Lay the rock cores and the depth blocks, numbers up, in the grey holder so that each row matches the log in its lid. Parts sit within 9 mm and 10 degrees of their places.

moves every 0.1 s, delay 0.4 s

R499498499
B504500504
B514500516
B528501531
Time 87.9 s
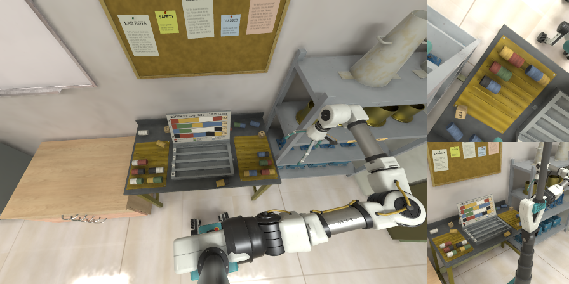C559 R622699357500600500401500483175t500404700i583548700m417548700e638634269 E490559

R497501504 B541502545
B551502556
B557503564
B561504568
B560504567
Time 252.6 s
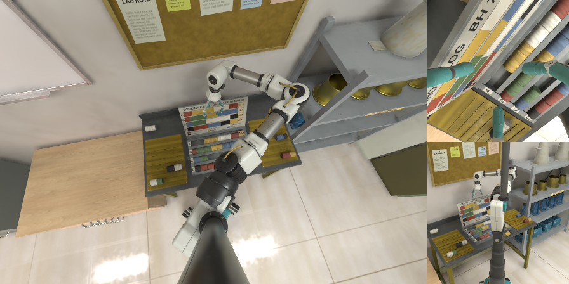C568 R496716394489599495532499405070t500459700i536521700m465521699e581638353 E443568

R499531556502499497500
R500542548502497497500
R502552536503493497500
R503560525503491498500
R504564514503489498500
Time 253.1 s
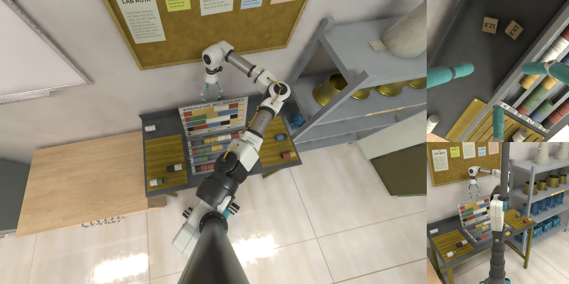C568 R495717419494600495529497404069t500459700i536521700m465521699e567650365 E443568

R504566506503488499500
R504566499503486499500
R504566494503486499500
R504562491502487499500
R504556490502488499500
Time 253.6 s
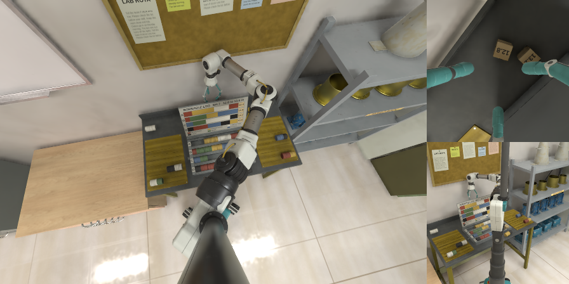C568 R496743430498600497541498409069t500459700i536521700m465521699e560659368 E443568

R503542491501491500500
R502529492501493500500
R501515495
R501506496501498500500
hold
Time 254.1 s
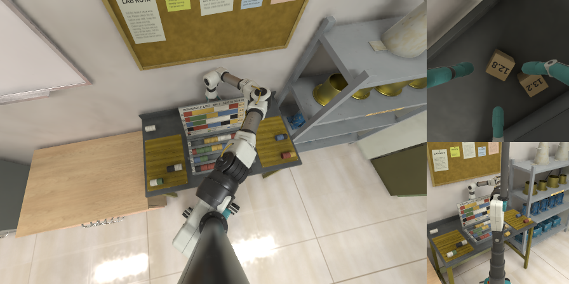C568 R498767428500600499557499418069t500459700i536521700m465521699e558664369 E443568

hold
hold
R500504498500503500500t500501500i499499500m501499500
R499511498500505500500
R499522497
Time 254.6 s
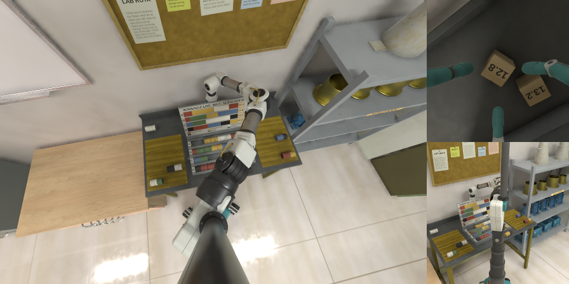C568 R498773427500600500561500421069t500459700i536521700m465521699e558666369 E443568

R499528497501503500500
R499529497
R500525498
R500519498
R501513499
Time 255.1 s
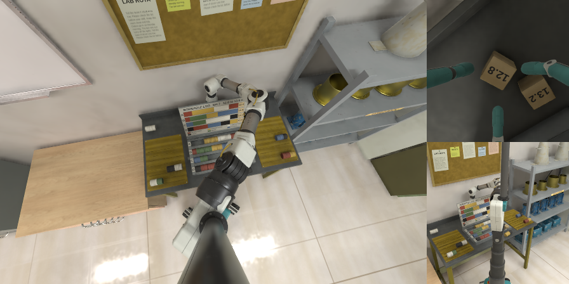C568 R498780427500600500557500418068t500459700i535520700m465520699e556669369 E443568

R500507498
R500502498
hold
hold
Rt500503500i497499500m502499500
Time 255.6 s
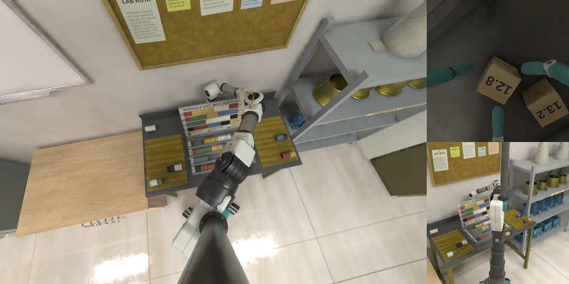C568 R498788427500600500557500418068t500459700i535520700m465520699e553673369 E443568

Rt500508500i493496500m507496500
Rt500512500i490494500m510494500
Rt500512500i490494500m510494500
Rt500503499i496497499m504498499
Rt500504498i492496497m508496497
Rt500508497i486493496m513493496
Rm513493496
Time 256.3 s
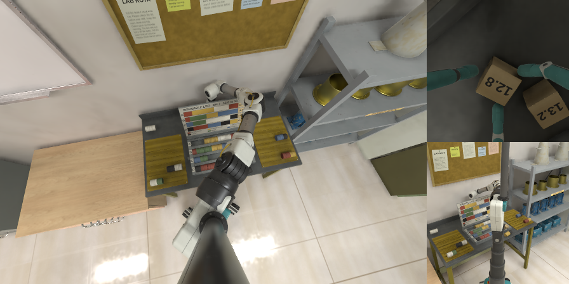C568 R498788427500600500556500417049t500470700i527515700m473515700e553673369 E443568

R500497498m513494497
R500491498m514494497
R500483498
R500469498
R500456498500501500500
